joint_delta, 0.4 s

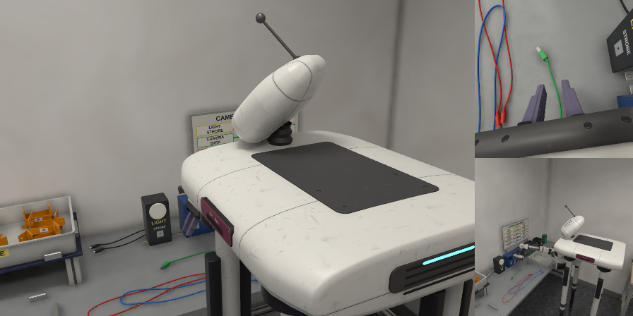R joints 55 79 -78 100 105 -84 -50, 747 57 107, -3 51 -86, 100 8 1, 26. Torso joints 598. Base. Camera -586 420 838, 87 -37 -32, -40 -92 -3

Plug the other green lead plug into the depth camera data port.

R406488491471510462397500 B500500500
